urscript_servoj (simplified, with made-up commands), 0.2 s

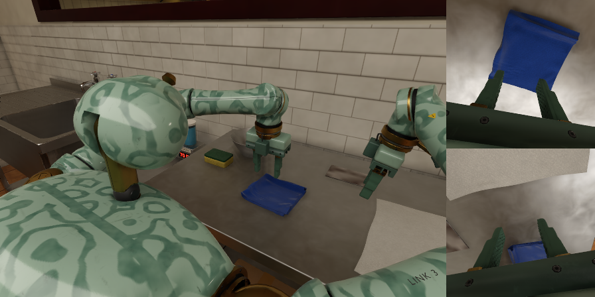R joints 126 49 -88 81 -115 128 -100, 576 -292 1022, -1 20 -98, -100 -1 1, 50. L joints 128 1 -93 72 143 -114 109, 554 -42 995, 10 1 -99, 1 -100 -1, 50. Torso joints 177. Camera -32 -298 1384, 73 51 -45, 57 -82 -1
right: servoj([2.2029, 0.8613, -1.5395, 1.4078, -2.0072, 2.2324, -1.7472])
right: rq_move(138)
left: servoj([2.2392, 0.0186, -1.6158, 1.2494, 2.5004, -1.9912, 1.8940])
left: rq_move(140)
set_torso([0.177])

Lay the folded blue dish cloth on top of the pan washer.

left: servoj([2.2422, -0.0044, -1.6088, 1.2005, 2.5172, -2.0031, 1.8782])
